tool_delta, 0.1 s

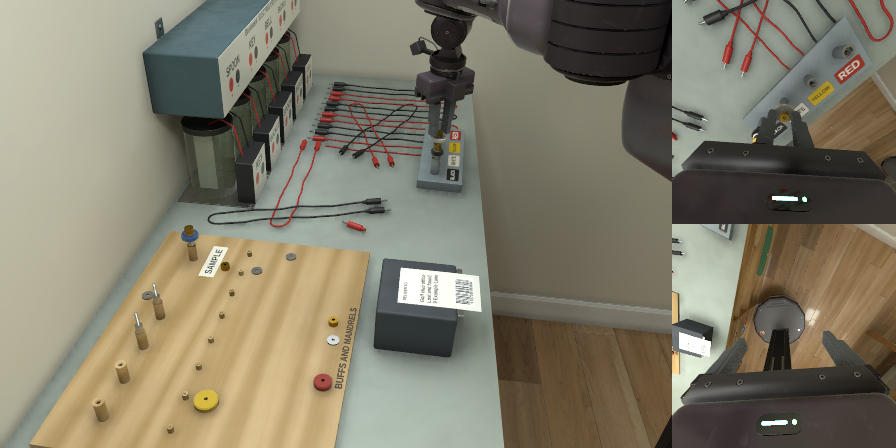R 462 312 857, 0 100 0, 95 0 30, 110. L 220 542 1112, 1 100 0, 87 0 49, 22. Base. Camera 635, 1 58 82, 100 -1 0

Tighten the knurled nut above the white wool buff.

R500500500 L500501500500500489478 B500500500
